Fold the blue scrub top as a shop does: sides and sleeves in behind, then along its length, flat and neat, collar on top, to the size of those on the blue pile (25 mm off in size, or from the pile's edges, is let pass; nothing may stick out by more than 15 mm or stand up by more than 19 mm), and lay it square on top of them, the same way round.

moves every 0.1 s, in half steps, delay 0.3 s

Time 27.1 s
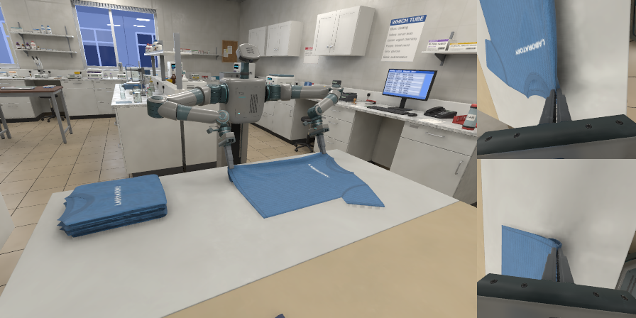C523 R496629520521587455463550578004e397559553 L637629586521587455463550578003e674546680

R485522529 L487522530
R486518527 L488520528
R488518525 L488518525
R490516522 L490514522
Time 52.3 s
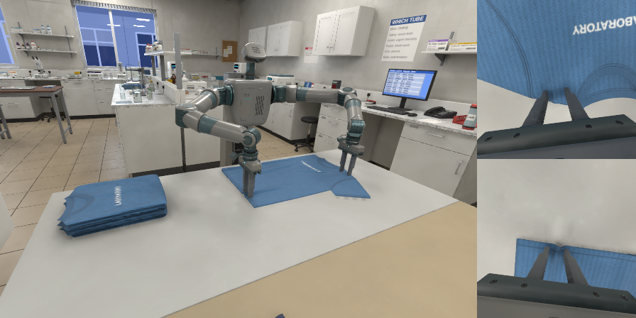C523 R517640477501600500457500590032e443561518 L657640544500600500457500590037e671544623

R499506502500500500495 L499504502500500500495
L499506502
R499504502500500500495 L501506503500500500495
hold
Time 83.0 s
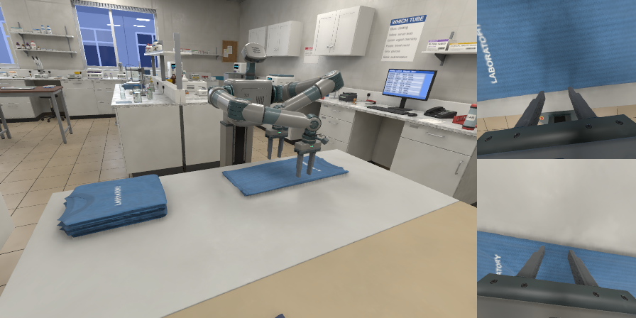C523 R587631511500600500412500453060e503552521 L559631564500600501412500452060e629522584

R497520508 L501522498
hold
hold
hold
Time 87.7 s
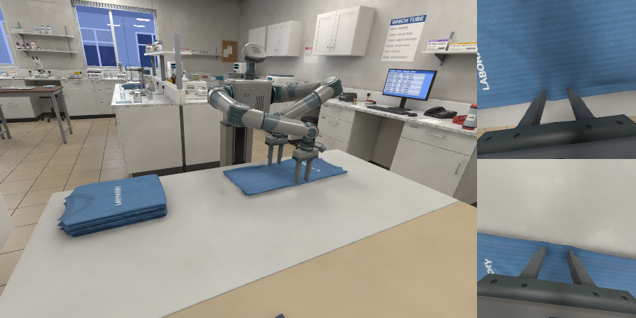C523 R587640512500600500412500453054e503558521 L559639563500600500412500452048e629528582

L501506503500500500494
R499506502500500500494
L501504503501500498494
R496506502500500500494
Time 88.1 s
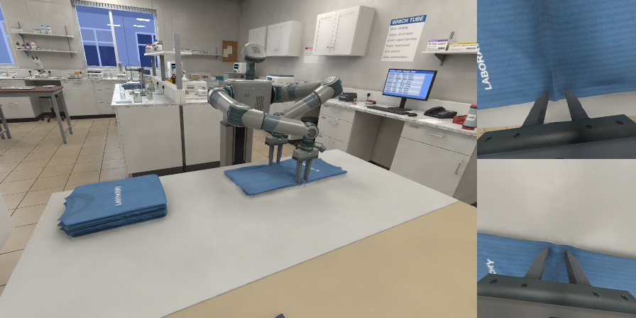C523 R587640512500600500412500453042e503558521 L559639563500600500412500452036e629528582

L501504503502500501494
R496506502500500500494
L501506503500500500494
R499506502502500501494
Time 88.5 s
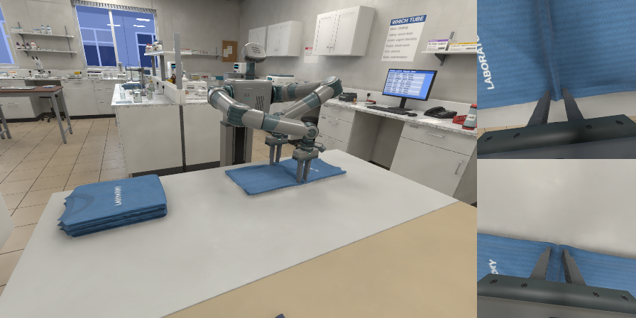C523 R587640512500600500412501453031e503558521 L559639563501600500412501453025e629528582

L499504502501500498494
R499508502500500500494
R499508502499500502500 L500504500502500501495
R499506502499500502495
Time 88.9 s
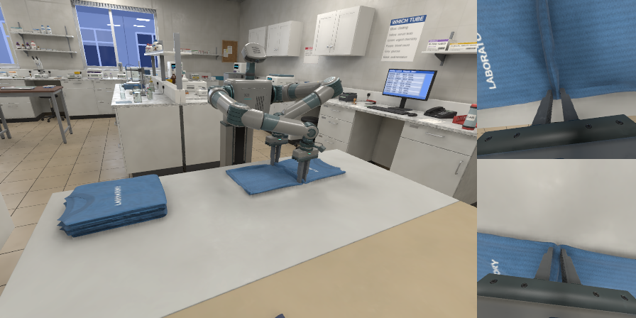C523 R587640512500600501412501453020e503558521 L559639563500600500412500453015e629528582

L501506503500500500496
R499506502500500500497
hold
R499508502500500500497
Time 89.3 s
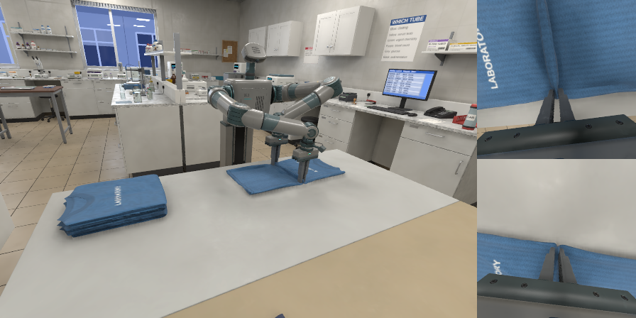C523 R587640512500600500412500453011e503558521 L559639563500600500412500453011e629528582

R499506502 L501504503500500500497
hold
L501506503500500500497
hold
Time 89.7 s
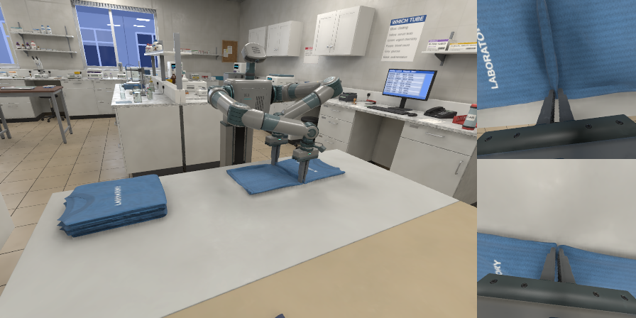C523 R587640512500600500412500453007e503558521 L559639563501600500412500452009e629528582

hold
hold
L499504502
hold
hold
L501506503
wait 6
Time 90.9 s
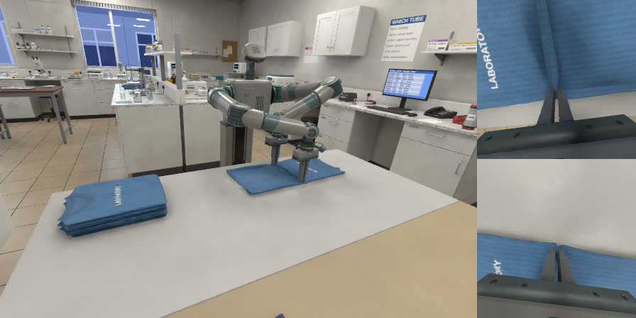C523 R587640512500600500412500453007e503558521 L559639563501600500412500453008e629528582

R499500502 L501496503
R499492502 L501488503
R499480502 L499478502502500501500
R499470502 L499470502
R499460502 L499460502
R499454502 L498456503
R499448502 L499450502
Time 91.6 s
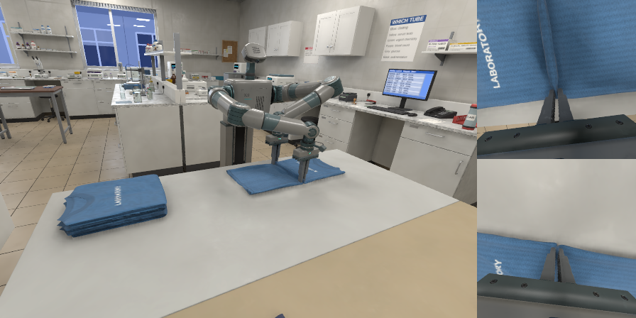C523 R587638512500600500412500453007e503556521 L559637563500600500412500452008e630527583

R499446502 L499446502
R499442502 L501444503
R499438502 L498440503e502460516
R499434502 L498436503
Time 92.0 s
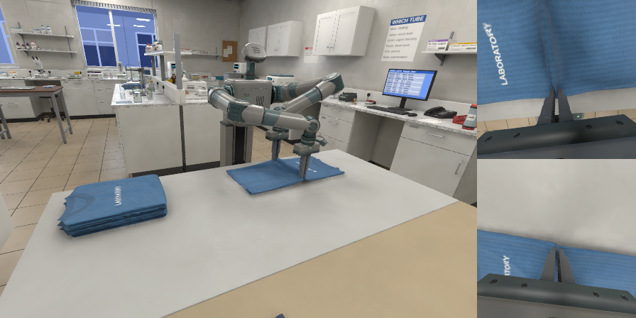C523 R587630512500600500412500453007e503552520 L559629563500600500412500452008e631522585

R499432502 L498432503
R499428502 L498428503
R499426502 L501426503
R499422502 L499424502
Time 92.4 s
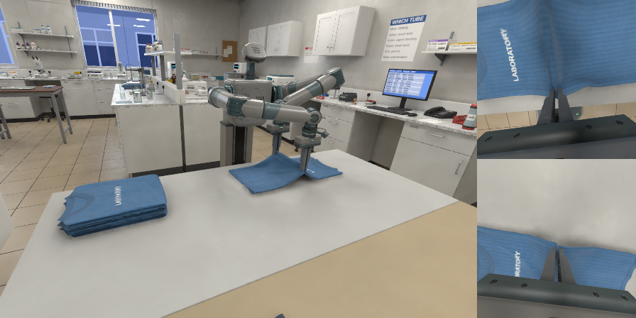C523 R587620512500600500412500453007e502546520 L559619563500600500412500452008e631515588

R497422501 L501424503
R499420502 L498422503
R499420502 L498420503
R498418503502498501500 L498418503
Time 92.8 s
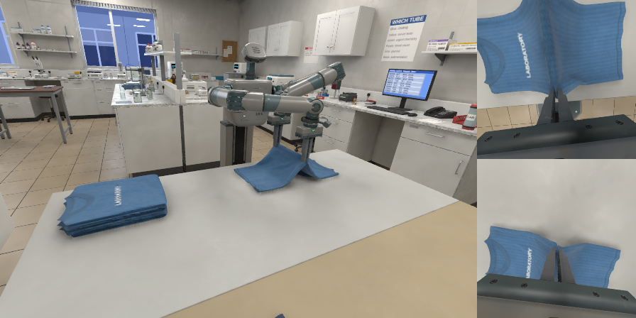C523 R587608512500600500412500453007e502540521 L559607563500600500412500452008e632508592

R498418503 L498418503e499456526
R496416502 L498418503498500499500
R496416502 L496418502
R496416502 L495418504
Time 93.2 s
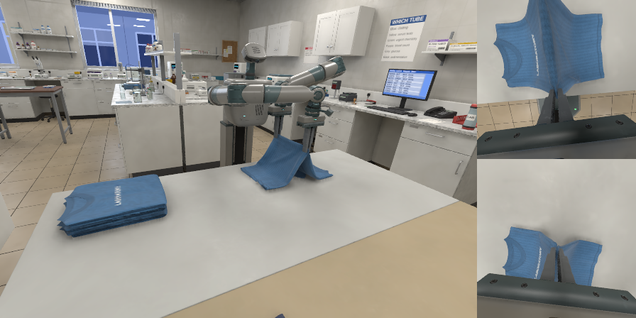C523 R586597512500600501412500452007e502534521 L559596564500600500412500452008e633503595

R498418503 L495420504
R498418503502500501500 L498420503
R498422503 L498422503
R498422503 L498422503
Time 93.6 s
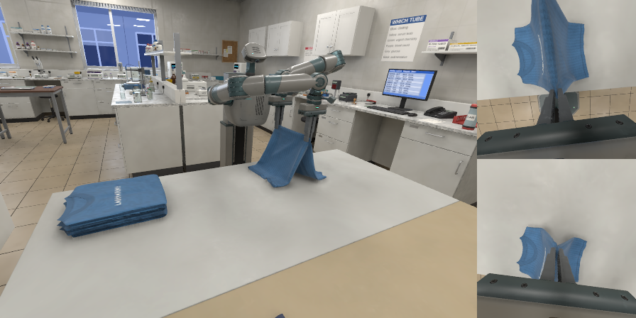C523 R586581512499600501412500452007e503525523 L559581564500600499412500452008e632493601

R497424505 L497424505498500499500
R495424504 L497426505
R495428504e511460520 L495428504
R495432504e511452522 L496432502
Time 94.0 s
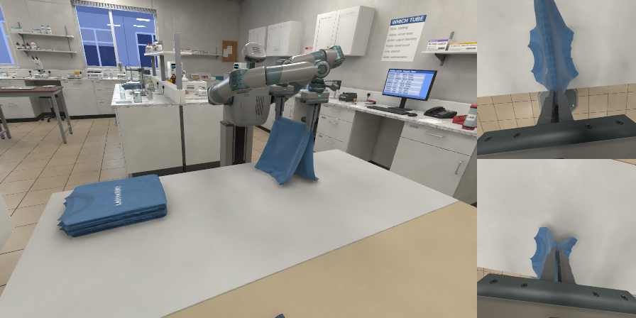C523 R586569512499600502412500452007e505519526 L559569564500600499412500452008e632488605

R496434502502500501500e513448528 L496434502
R497438505e511454527 L496438502
R497440505e515462525 L498442503498500499500
R497446505e510464524 L496448502
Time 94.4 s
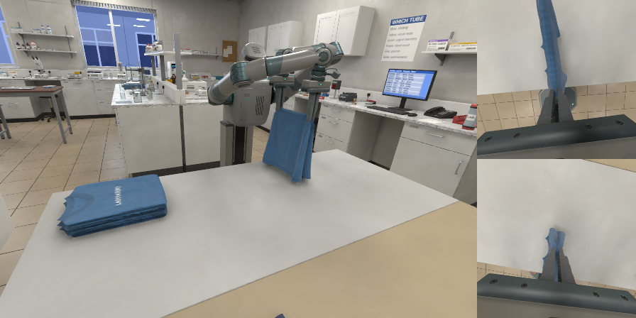C523 R585558513499600502412500452007e506511529 L558557564501600499412500452008e630484608

R496450502e509462526 L495450504
R496456502e511468522 L495454504
R496458502 L498460503
R498464503 L498466503
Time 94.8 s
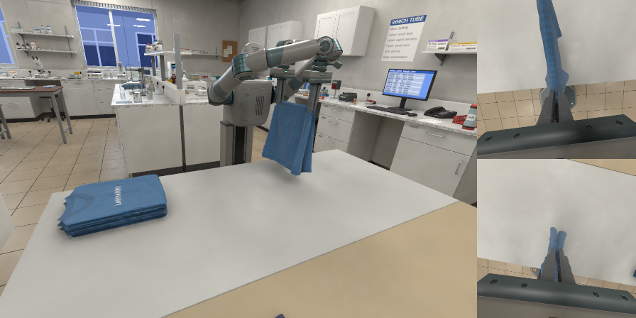C523 R585549513498600503412500452007e507504533 L558549564501600498412500452008e629480611

R498470503 L499472502
L499480502
hold
R498494503
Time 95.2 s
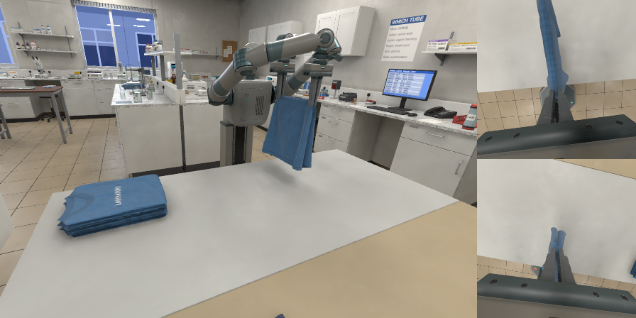C523 R585543513498600503412500452007e508500536 L557543564501600498412500452008e628478612

hold
hold
hold
hold
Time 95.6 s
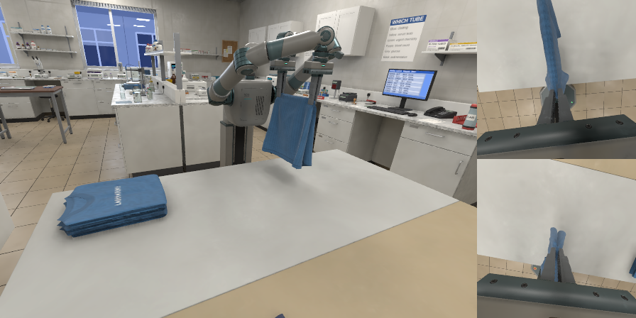C523 R585542513498600503412500452007e508500536 L558542564501600498412500452008e628478612

hold
hold
hold
hold
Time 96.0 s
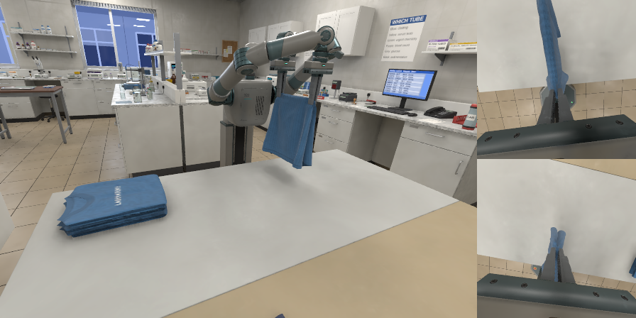C523 R585542513498600503412500452007e508500536 L558542564501600498412500452008e628478612

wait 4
R498498503501500498500
hold
hold
R496496499500504500500 L498498503498504499500
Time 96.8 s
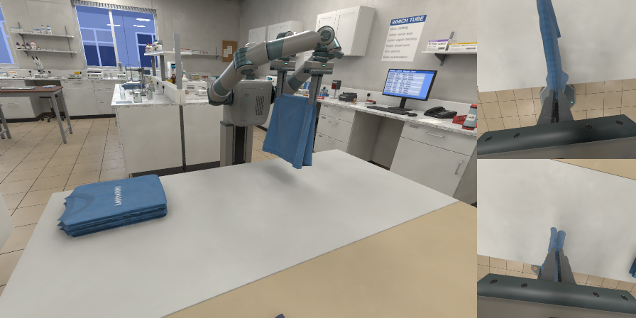C523 R585542513498600503412500452007e508500536 L558542564501600498412500452008e628478612

R494494498500506500500 L501496506497506498500
R491492499500510500500 L504496508497510498500
R489494498500512500500 L509496508498512499500
R485496497500514500500 L513496509499514497500
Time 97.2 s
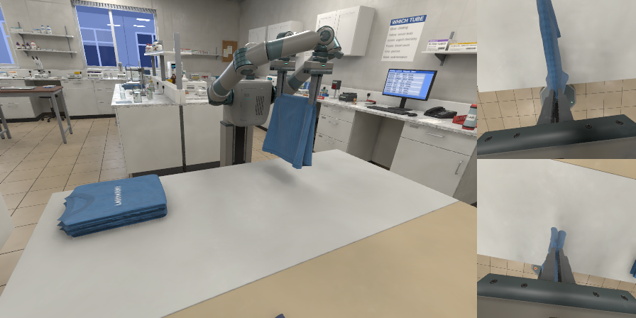C523 R585542513499600503412500453007e508500536 L558542564501600498412500453008e628478612

R485496494500516500500 L516498508501516498500
R482496495500518500500 L518498510501518498500
R482496495500520500500 L519496511500520500500
R479496495500522500500 L522496510500524500500
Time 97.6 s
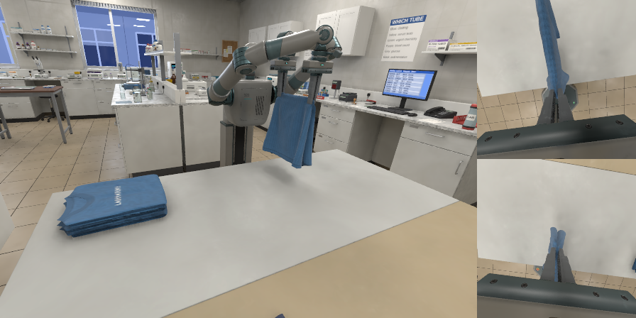C523 R583541512499600503409500459007e506499536 L559541565502600496409500459008e630479613

R476496496500524500500 L525496510500526500500
R475496495500528500500 L526496508500528500500
R472496495500528500500 L528496509500528500500
R472496495500530500500 L530496509500530500500e528520509
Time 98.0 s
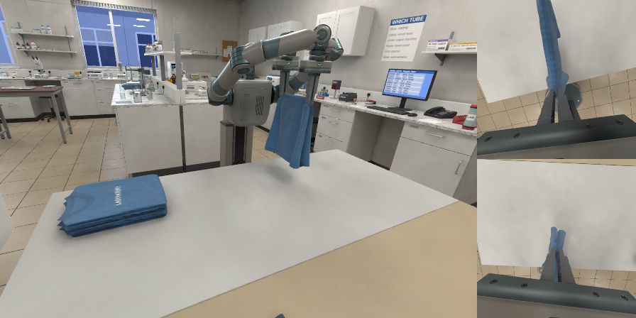C523 R580541511499600503405500470007e503499535 L563541567501600496405500470008e634481614

R470496499500532500500 L532496507500530500500
R468496500500534500500 L534496506500532500500
R467496502500534500500 L535496505500534500500
R466494501501534498500e466490494 L537496503500536500500
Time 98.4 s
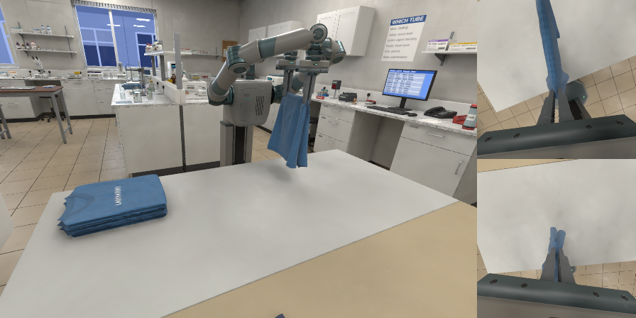C523 R576541510500600503401500486007e498498533 L568541568501600496401500486008e638484616

R466494504501536498500 L537496499500536500500
R465494505500538500500 L538496497499536497500
R463496509500538500500 L539496495499538497500
R464496510500538500500 L539494495498540499500
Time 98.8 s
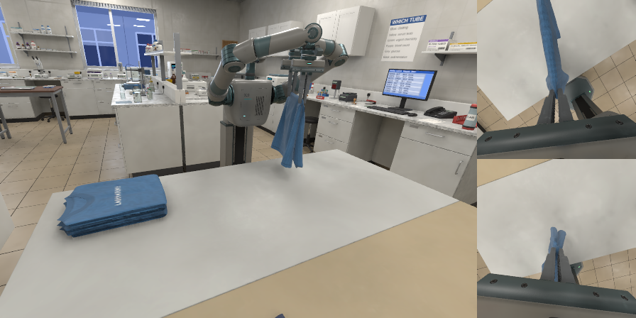C523 R571540510500600503400500505007e492496532 L574540568499600496400500505008e644488617

R463494511500538500500 L541494494500540500500
R464494514502540501500 L540496491500540500500
R464496517502540501500 L539496488500540500500
R465496520500542500500 L539496485500540500500e518526498
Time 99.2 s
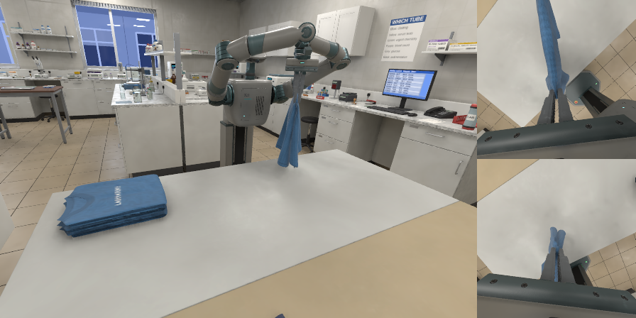C523 R566540511501600503403501526007e485494532 L580540567499600496403500526008e648493618

R467496521500540500500 L538496483500540500500e514514505
R467494524500542500500 L537496481498540499500e509504508
R468494526501540498500 L535494480498540499500e507504507
R468494526501542498500 L535494478498540499500e504500505
